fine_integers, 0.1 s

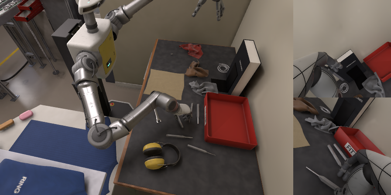R 639 -277 962, 0 0 -100, 89 46 0, 26, tips 15 29 134, 25 72 136, 6 71 135, -11 72 131. L 673 55 1408, 0 0 -100, -100 0 0, 104, tips 9 10 133, 25 -112 135, 6 -113 135, -11 -113 131. Base. Camera 561 -837 1820, -14 61 -78, 98 21 -1
63857,-27713,96245,16291,26839,49,2643,1495,2882,13449,2494,7231,13592,632,7060,13472,-1143,7196,13098,67269,5474,140796,22214,-22208,-48,10370,876,996,13308,2488,-11245,13485,650,-11256,13531,-1133,-11326,13128,0,0,0

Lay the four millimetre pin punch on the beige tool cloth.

63863,-27708,96234,16289,26840,52,4860,995,182,13549,2094,10031,13692,532,4860,10172,-1143,4496,10498,67299,5476,140775,22215,-22206,-25,10370,876,996,13307,2488,-11245,13485,650,-11256,13531,-1133,-11326,13128,8,-3,-1
